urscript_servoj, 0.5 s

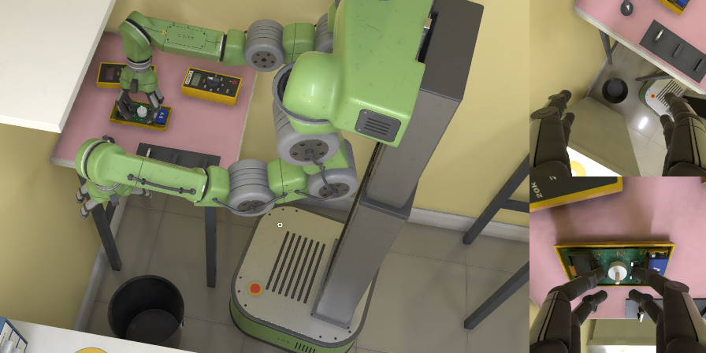R joints -15 8 55 34 156 117 -33, 556 -5 34, -3 26 -97, -98 -18 -2, 36, tips 18 -25 147, 18 27 147, -18 24 147, -18 -24 146. L joints 24 -25 81 63 131 154 139, 460 300 141, 15 -21 -97, -76 -65 3, 126, tips 18 74 147, 18 -74 147, -18 -74 147, -18 74 147. Torso joints 701. Base. Camera -10 858 1366, 12 -51 -85, -94 -33 7
servoj([-0.2597, 0.1466, 0.9525, 0.5987, 2.7199, 2.0335, -0.5808]) # right
rq_move(182) # right
set_thumb([0.018, -0.025, 0.147]) # right
set_index([0.018, 0.027, 0.147]) # right
set_middle([-0.018, 0.024, 0.147]) # right
set_ring([-0.018, -0.024, 0.146]) # right
servoj([0.4241, -0.4333, 1.4143, 1.0950, 2.2842, 2.6882, 2.4199]) # left
rq_move(0) # left
set_thumb([0.018, 0.074, 0.147]) # left
set_index([0.018, -0.074, 0.147]) # left
set_middle([-0.018, -0.074, 0.147]) # left
set_ring([-0.018, 0.074, 0.147]) # left
set_torso([0.701])
set_base([0.000, 0.000, 0.0000])

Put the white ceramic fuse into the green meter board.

servoj([-0.3236, 0.0483, 1.0652, 0.7198, 2.6168, 2.1258, -0.2906]) # right
rq_move(176) # right
set_thumb([0.018, -0.029, 0.146]) # right
set_index([0.018, 0.029, 0.147]) # right
set_middle([-0.018, 0.028, 0.147]) # right
set_ring([-0.018, -0.029, 0.146]) # right
servoj([0.4245, -0.4343, 1.4152, 1.0953, 2.2840, 2.6887, 2.4193]) # left
